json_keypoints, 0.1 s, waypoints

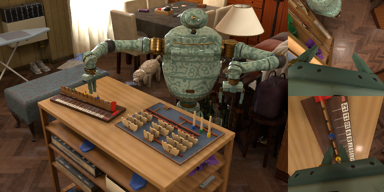R 392 -606 133, 2 2 -100, 88 -48 1, 22. L 371 234 95, 0 0 -100, 0 100 0, 110. Base. Camera 2096 -95 1016, -88 -10 -47, -11 99 -1
{"right": {"points": [390.1, -608.2, 253.2, 373.8, -596.0, 133.2, 410.5, -615.9, 133.4]}, "left": {"points": [371.1, 234.3, 215.4, 371.0, 299.4, 95.4, 371.1, 169.4, 95.3]}, "base": [0.0, 0.0, 0.000]}

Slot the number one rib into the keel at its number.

{"right": {"points": [449.8, -538.1, 250.2, 437.3, -519.0, 130.5, 473.2, -540.4, 130.7]}, "left": {"points": [372.0, 234.1, 215.2, 372.0, 299.2, 95.2, 372.0, 169.2, 95.2]}, "base": [0.0, -0.1, 0.000]}
